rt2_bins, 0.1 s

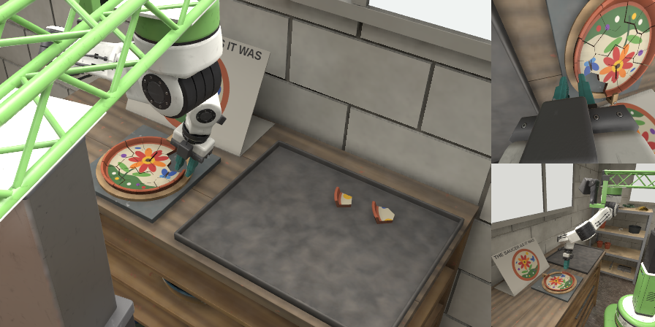R 619 154 924, 4 29 -96, 14 95 29, 22. Base. Camera -504 -438 1970, 72 27 -63, 36 -93 1

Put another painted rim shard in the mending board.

0 130 111 132 122 128 132 195 128 128 128
